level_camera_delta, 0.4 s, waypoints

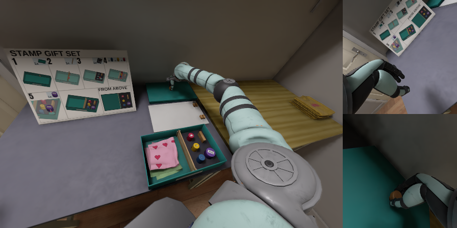R 59 464 684, 0 100 1, -27 -1 96, 20, tips 14 25 106, 19 58 108, 2 57 109. L -462 343 13, 0 100 -1, 28 -1 -96, 20, tips 13 -23 105, 18 -56 106, 3 -56 105. Base. Head -37 38. Camera 512, 9 73 68, 99 -13 0

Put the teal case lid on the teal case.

R501496500500500500485t499529490i499488498m501485495 L500500501501501500501t500500500i500500500m500500500 B500500500 E501500
